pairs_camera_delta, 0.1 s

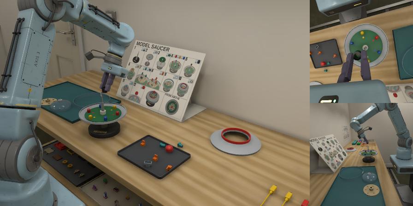R -188 -62 1036, -33 94 2, -73 -27 63, 19. Base. Camera 552, 0 -91 -41

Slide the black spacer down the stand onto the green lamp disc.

position x=-13 y=-5 z=+6 rotation rx=+0.0 ry=-0.1 rz=+0.3 grip=-19
